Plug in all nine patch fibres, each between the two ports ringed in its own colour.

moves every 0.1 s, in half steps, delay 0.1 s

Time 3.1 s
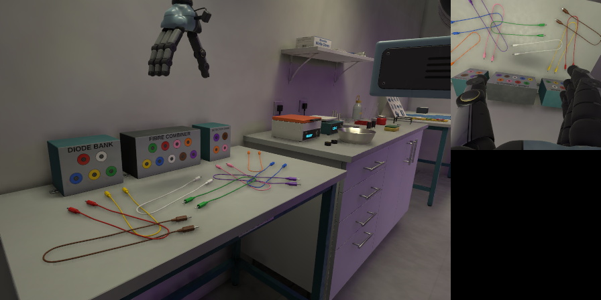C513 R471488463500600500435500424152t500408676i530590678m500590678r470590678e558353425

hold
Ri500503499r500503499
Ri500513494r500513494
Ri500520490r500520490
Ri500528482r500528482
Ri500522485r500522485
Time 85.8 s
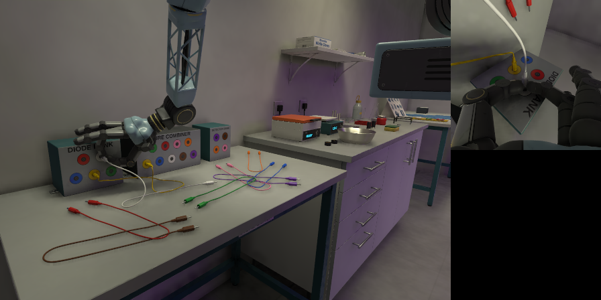C513 R410554452418553481459420457004t500484659i530593677m500511661r470594677e496426401

R501498504491494492500
R501498504493494492500t500513492i500501499m500480486r500501500
Rt500515491m500476484
R498500501499500498500t500517489m500473481
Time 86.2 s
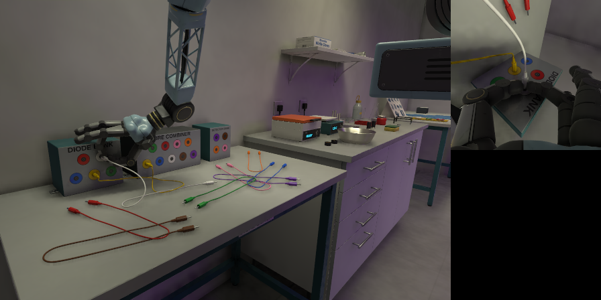C513 R410554453420555476457420459004t500484659i530593677m500511661r470594676e497425403

R497500503m500474481r500499500
R495500507t500514491i500498501m500479485r500497501
R494500508t500515490i500499501m500477484r500498501
R492500509t500517489m500474481r500501500
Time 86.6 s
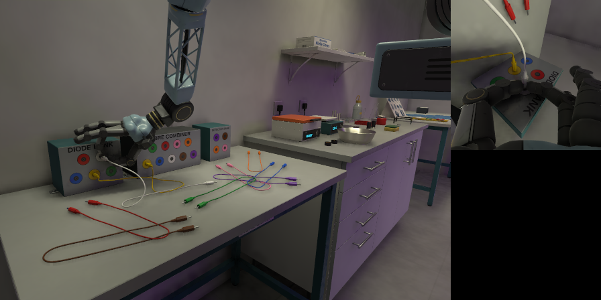C513 R409554453421556475456420459004t500484659i530593676m500511661r470593677e497426404

R494500508t500519487i500501500m500471478
R495500507t500521485m500468475
Rt500523483m500466471
hold
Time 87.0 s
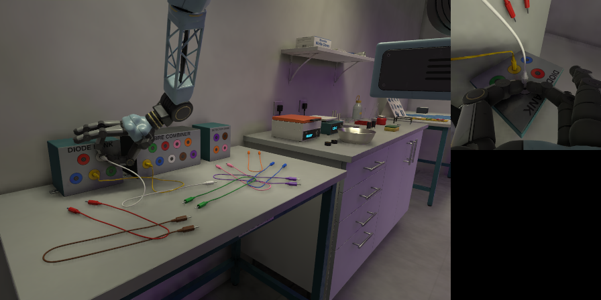C513 R409554454421556475456420459004t500484659i530594677m500511661r470594677e497426404

hold
R497500503501502502500t500512493m500480488
R498502501503504503500t500500499m500499500
R500502500503504503500t500499500m500501500
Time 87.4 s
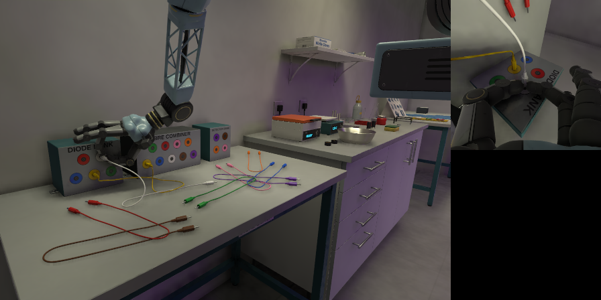C513 R409554454420555476457420459004t500483659i530594677m500511661r470594677e497426404

hold
R500502500501502502500t500498500m500501500
R503500495m500501500
R517500480499500498500t500495500i500502499m500505500r500502499
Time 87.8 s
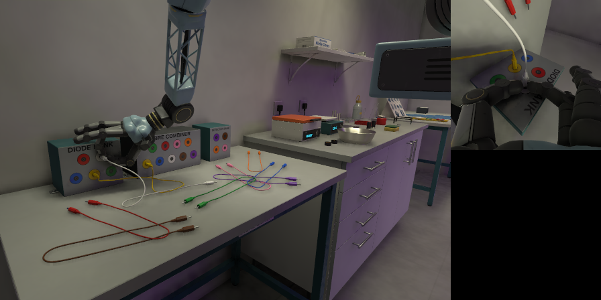C513 R409554454419555478457420459006t500483659i530594677m500512661r470594677e497426403

R529500466497498497500t500497499i500516492m500507499r500516491
R535502461t500499499i500520489m500505499r500519489
R531502465501502502500i500521487m500502499r500519488e499488472
R518502479i500516488m500499500r500516489
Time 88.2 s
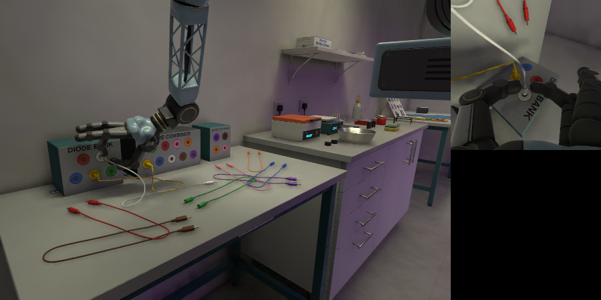C513 R415554447420555478456420459015t500480658i530609669m500518660r470609669e497423400

Rt500501500i500512491m500499500r500512491
Rt500501500r500508493
Ri500504496r500503497
Rt500502500i500502498m500498500r500503497
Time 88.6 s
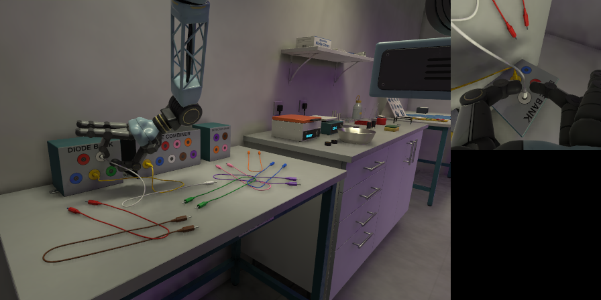C513 R416554445419555479456420459013t500481658i530623658m500517660r470621660e497422397

Rt500505500m500495500
Rm500495500
Rt500505500m500495500
Rt500504500m500495500
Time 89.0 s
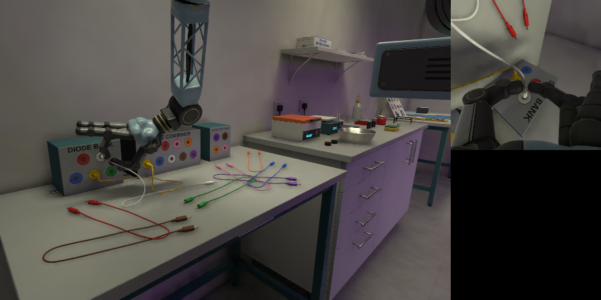C513 R416554445419555479456420459005t500484658i530625657m500513660r470621661e497422398

Rt500504500m500495500
Rt500504500m500495500
R497500503t500504500m500495500
R494500508t500505499m500494499
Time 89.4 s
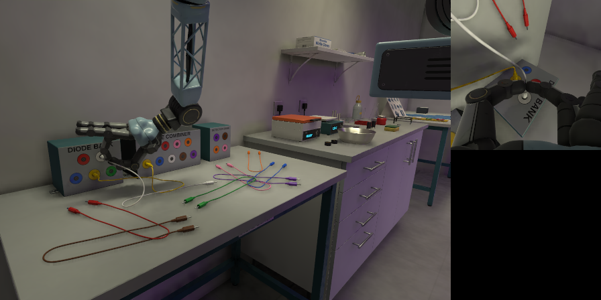C513 R416554445419555479456420459000t500488658i530625657m500508661r470621661e497422398

R489500515t500505499
R483498520t500504497i500499501m500492495r500503497
R480498523t500512491i500494505m500479485r500500499
R483498523t500513490i500493506m500477484r500497502
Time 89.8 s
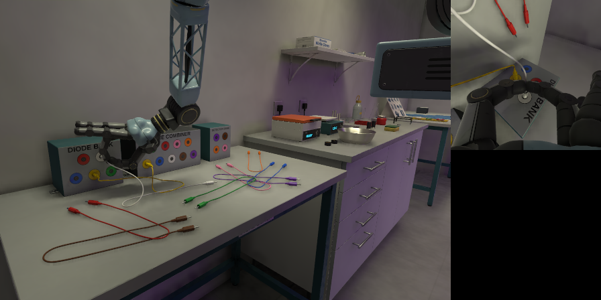C513 R414555447419555478456420459000t500489659i530624657m500508661r470620661e497423399

R484496522t500511493i500492506m500481488r500497502
R486496523t500508495i500492506m500485491
R489498521t500506497i500493505m500488494r500503497
Rt500504498i500497503m500492496r500506495
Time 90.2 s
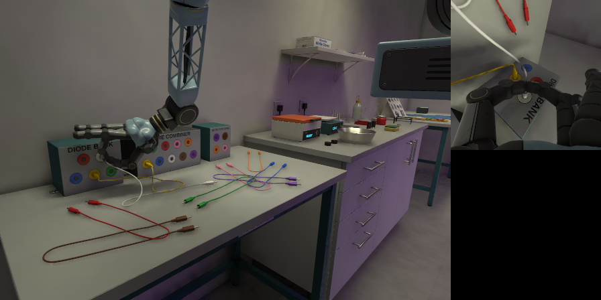C513 R413555447419555478456420459000t500489658i530615664m500507661r470611668e497424400

Ri500501500m500493496r500508494
R493496517t500503498i500503498m500494497r500506496
R497498508t500498499i500504496m500500498r500505496
R500500500t500491500i500508493m500509499r500505495
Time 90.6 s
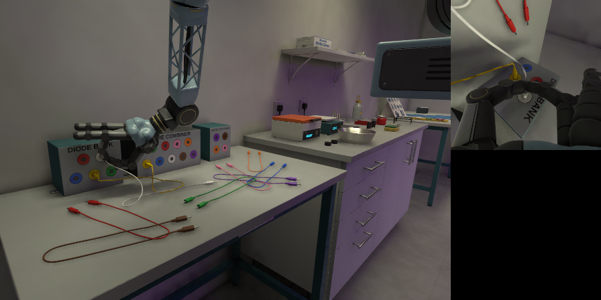C513 R413555447419555479456420459000t500489658i530615665m500508661r470616664e497424400

R504498502t500488500i500509492m500514499r500507493
R511492504t500488500m500514500r500508493
R519486507i500504497m500509500
R528478505t500496500m500503501r500503498e504484499
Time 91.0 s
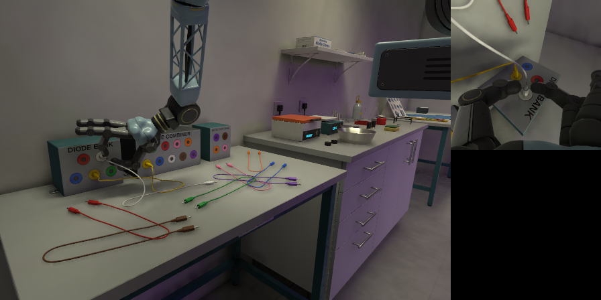C513 R414554448419555479456420459016t500479658i530623658m500519660r470622659e497423400

R538472501t500499500
R547472496
R555480499502508499500
R563492505505518493500
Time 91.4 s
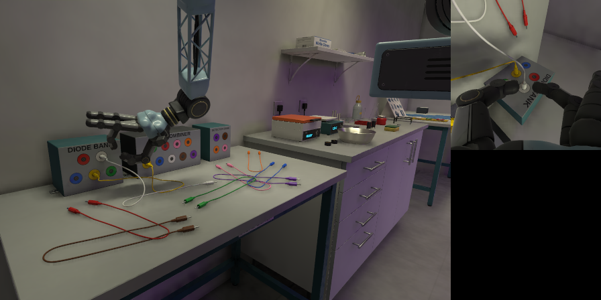C513 R423548448419555480456420459023t500476658i530625657m500522661r470625657e499417399

R573504508508534488500e509462444
R577508509512546484500e509462420
R577514509513556478500e510466403
R572516512511560477500
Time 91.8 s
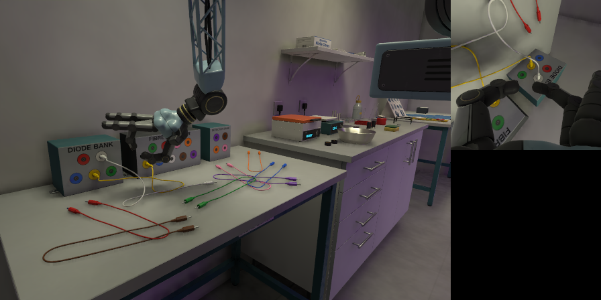C513 R438549450422562504440427468022t500476658i530625657m500522661r470625657e501409389

R570518513509562474500
R569520514507564472500
R567520516505564472500
R564522515502562472500
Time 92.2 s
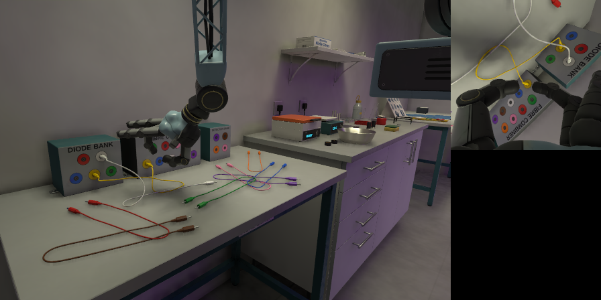C513 R454554454444574537420441497022t500476658i530625657m500522661r470625657e503404370

R563522517499562472500
R561524518496564471500
R557524516492564473500
R554524519490566474500
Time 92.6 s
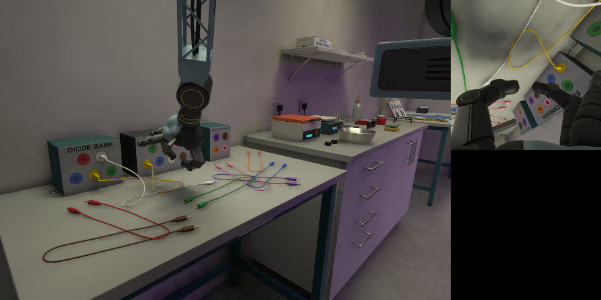C513 R466558458475582552416455530022t500476658i530625657m500522661r470625657e504405361

R550524520486566475500
R547524517482566476500
R546526519479566479500
R543528518479564482500
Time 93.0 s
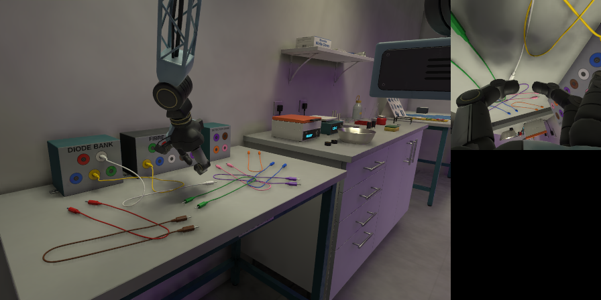C513 R479564462517588544437476574022t500476658i530625657m500522661r470625657e501409368

R537528518480556486500
R529532515482544489500
R521534511488526495500
R514532507493512498500
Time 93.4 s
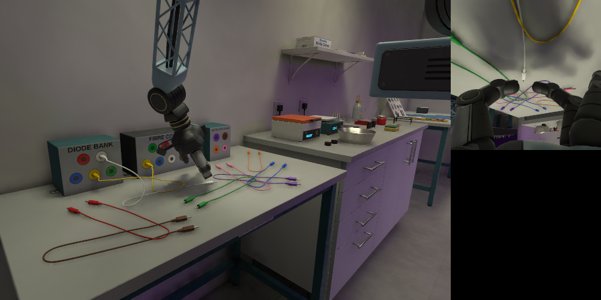C513 R487570464538590522466491594022t500476658i530625657m500522661r470625657e498416386

R507524502
R501516502
R498508501
hold
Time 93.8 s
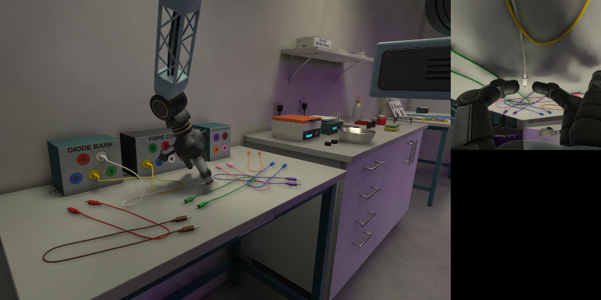C513 R488575465539590519469493595022t500476658i530625657m500522661r470625657e497420391

hold
R505506503
R510512505500502500500
R507516505
R503516503
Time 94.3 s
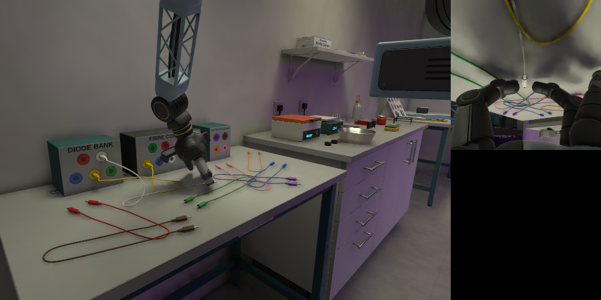C513 R489576465539590519470493595022t500476658i530625657m500522661r470625657e497421392

R500512500
R500508500
hold
R502502499
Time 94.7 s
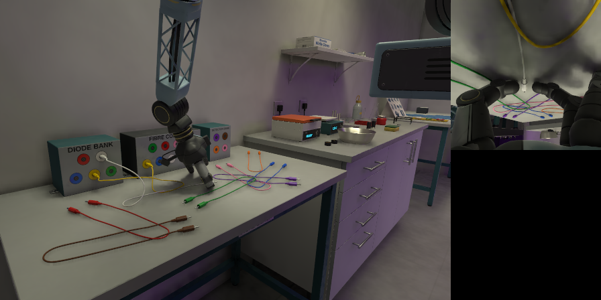C513 R489579466539590519470493595022t500476658i530625657m500522661r470625657e496423393

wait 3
R501502502t500503501m500496500
Rt500505501m500494500
hold
R503502500501500502500m500494499
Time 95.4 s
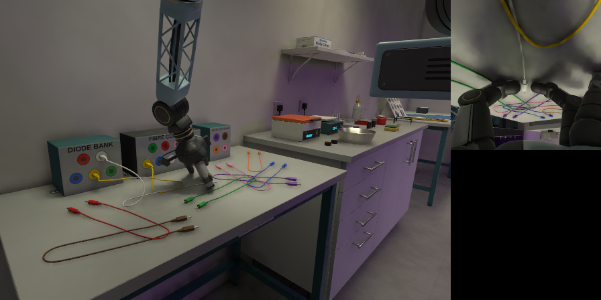C513 R489579466539590519470493595017t500478657i530625657m500519661r470625657e496423393

Rt500503500m500494499
Rm500495500
R501502502500500500500t500503500m500495500
Rt500499500m500499500
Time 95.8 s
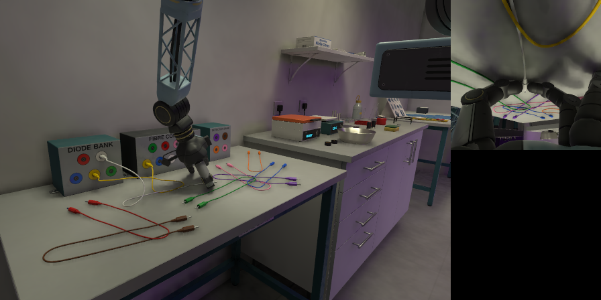C513 R489579465538590519470493595007t500482657i530625657m500512660r470625657e496422393

Rt500501499i500498501m500496497r500498501
R500502500t500503499i500497502m500494497r500497502
Rt500503499i500496503r500496503
Ri500496504m500495498r500496503
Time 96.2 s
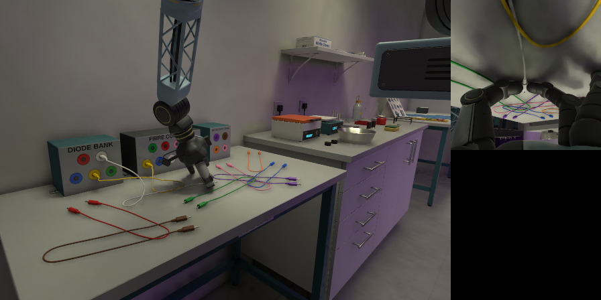C513 R490579466538590519470493595005t500483657i530623658m500511660r470623658e496422393

Rm500494497r500497503
Rt500504499i500495504m500493497r500496503
Ri500498502m500492496r500496503
hold
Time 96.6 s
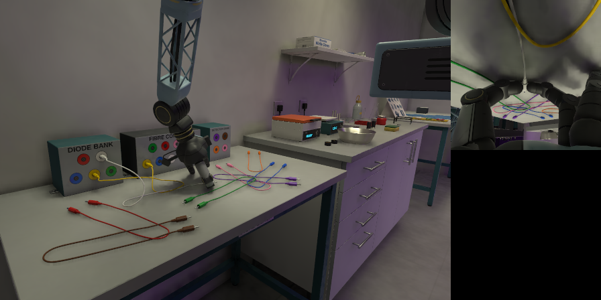C513 R489579466538590519470492595005t500483657i530621660m500511660r470618662e496422393

R500500500t500506498i500496503m500491495r500498502
Rt500506497i500498502m500490494r500498502
R500498500
R498486501t500507496i500496503m500488493r500497502
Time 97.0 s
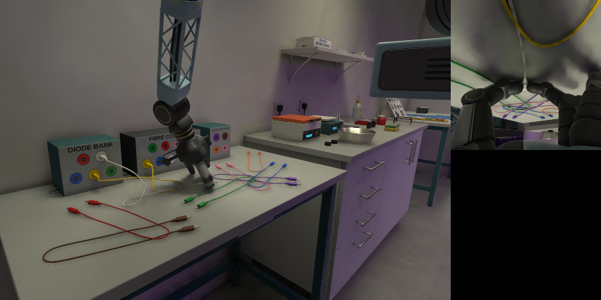C513 R489579466538590519470492595005t500483658i530620661m500511660r470615664e496422393

R495472507500498500500t500508496i500497502
R489464512504488502500i500497502m500487493r500497502
R486468515508478503500t500509495i500494504m500486492r500495503
R480472517514462507500i500492506m500485492r500492505
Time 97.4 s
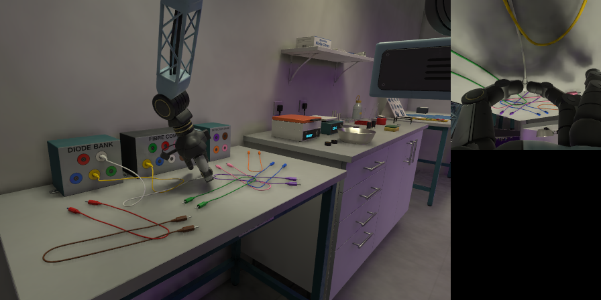C513 R488574467537590522467491594004t500483658i530617664m500511660r470613666e497419391

R479474521519446513500t500510495i500492505m500484491r500492505
R480478520522438516500t500510494i500492505m500484490r500492505
R483480520521434518500t500511494m500483490
R483484520518436521500i500494503m500482489r500497501
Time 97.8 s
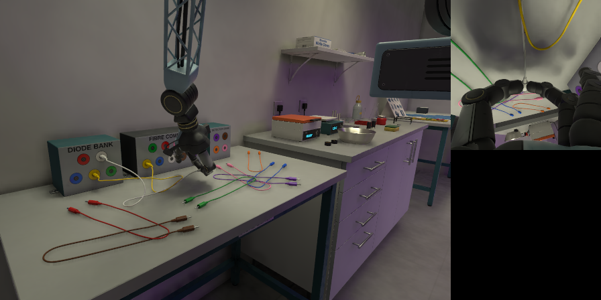C513 R483568472515588544434475571004t500483658i530607670m500511661r470604672e499413381

R485488519516440521500t500512493i500497502m500482488r500501499
R486490520513442523500i500499500m500481488r500503498
R486490520510442523500i500502499m500480487r500504498
R487490522508442525500t500513492e498504555
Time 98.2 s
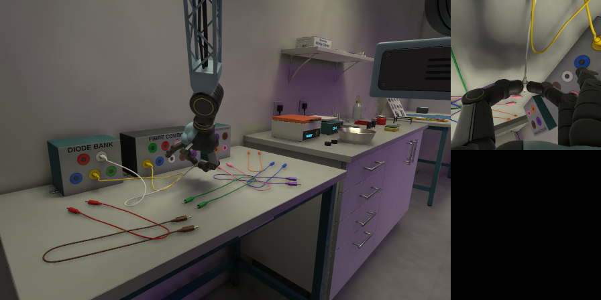C513 R479565476480583552416458535004t500483658i530603672m500511661r470603672e500409379

R487492522504442526500i500502499m500479486r500502499e498514576
R487494522501440526500
R487496525498438528500t500514491m500478485
R486496526494436529500
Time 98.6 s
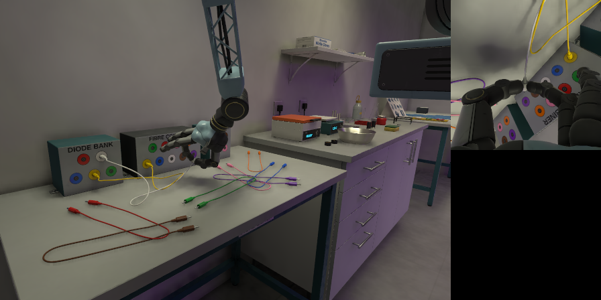C513 R475563480447575539418443497004t500483658i530605671m500511661r470606671e500411393

R487498528491432529500t500515491i500499500m500476484r500499501e515546644
R485498529488430529500e522562646
R485502529486434526500t500516490i500498501m500475483r500498501e525566635
R484502530483442520500e527566615
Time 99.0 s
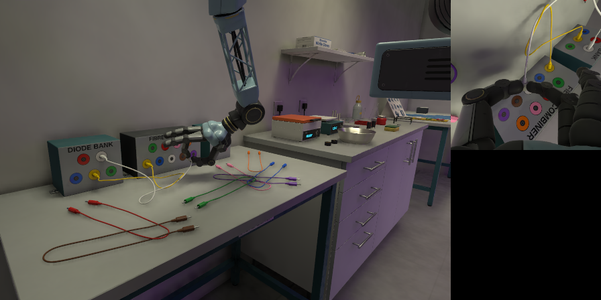C513 R470563485423563504440428466004t500483658i530604671m500511661r470605671e503419420

R484506527486458515500t500517489i500498501m500474481r500498501
R484510524491476508500
R485512519495490504500t500518488i500497502m500473480r500497502
R489508515497496503500t500515490i500495503m500477484r500494503
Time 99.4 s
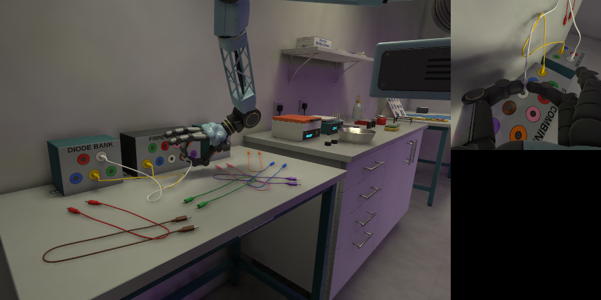C513 R467564489420556478456421458004t500483658i530602672m500511661r470603672e507430438

R494506508t500511493i500493504m500482488r500493504
Ri500493503m500483489
Rr500496502
R500500500
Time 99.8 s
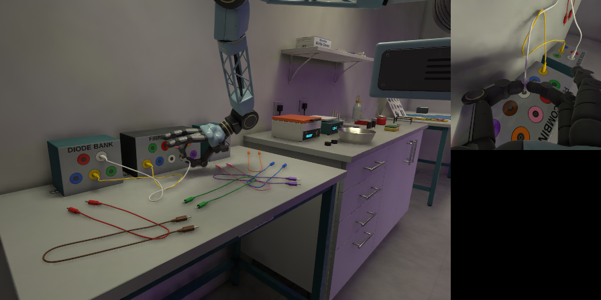C513 R466565491420555477457420459004t500483658i530595676m500511661r470597676e507433440

Ri500503499r500502499
Ri500516492r500518490
Ri500520488r500520488
Ri500520487r500520487
Ri500518486r500517487
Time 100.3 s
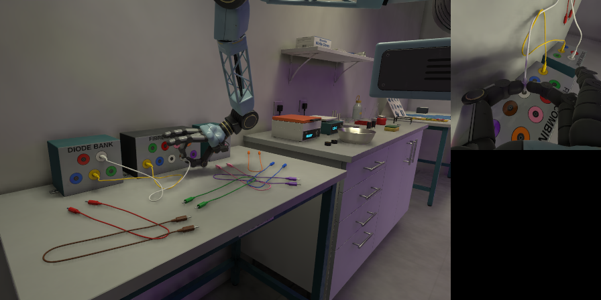C513 R466565491420555477457420459004t500483658i530606670m500511661r470608670e507433440

Ri500512491r500513489
Ri500508494
Ri500504497
Ri500503498r500504496
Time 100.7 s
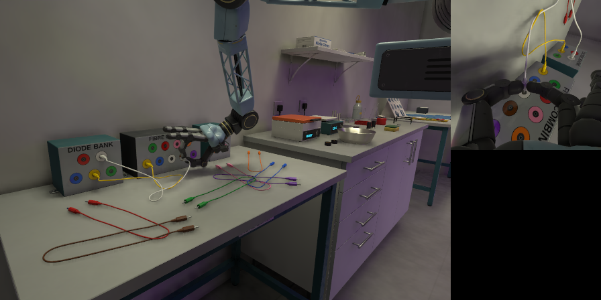C513 R466565491420555477457420459004t500483658i530623658m500511661r470624658e507433440

hold
hold
R493504501497500503500
R484508500492500507500
